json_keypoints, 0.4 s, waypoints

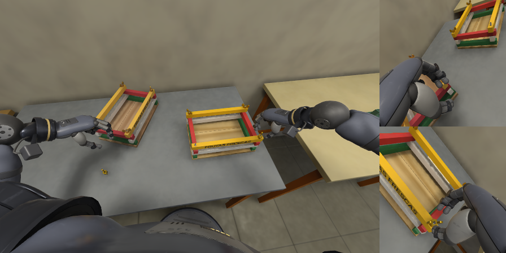R 491 -210 147, -1 1 -100, 77 64 0, 30, tips 15 24 124, 24 69 125, 6 70 125, -10 40 66, -21 39 60. L 318 353 188, 6 -21 -98, -87 47 -16, 30, tips 15 -24 124, 24 -69 125, 6 -69 125, -10 -41 66, -22 -39 60. Base. Camera 122 13 623, 58 11 -81, 18 -98 0
{"right": {"points": [491.6, -210.7, 267.0, 471.3, -226.1, 147.0, 509.9, -193.8, 146.9], "thumb": [15.2, 24.1, 124.2], "index": [23.6, 69.0, 125.2], "middle": [6.3, 69.9, 125.2], "ring": [-9.6, 40.2, 66.4], "little": [-21.3, 39.1, 59.5]}, "left": {"points": [311.3, 378.1, 305.4, 296.7, 364.4, 184.5, 340.1, 340.8, 192.3], "thumb": [15.2, -24.1, 124.3], "index": [23.8, -69.2, 125.4], "middle": [6.2, -69.1, 125.3], "ring": [-10.1, -40.6, 65.7], "little": [-21.6, -39.2, 59.8]}, "base": [0.0, 0.0, 0.000]}

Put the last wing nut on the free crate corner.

{"right": {"points": [491.7, -210.7, 267.0, 471.4, -226.3, 147.1, 510.2, -193.8, 146.9], "thumb": [15.1, 24.2, 124.5], "index": [23.5, 69.1, 125.2], "middle": [6.1, 70.5, 125.0], "ring": [-9.6, 40.2, 66.6], "little": [-21.2, 39.2, 59.5]}, "left": {"points": [259.0, 405.1, 321.2, 236.6, 417.0, 201.3, 280.8, 394.4, 201.1], "thumb": [15.3, -24.0, 124.1], "index": [23.7, -69.6, 125.6], "middle": [6.1, -68.9, 125.4], "ring": [-10.1, -40.5, 65.8], "little": [-21.4, -39.2, 59.9]}}
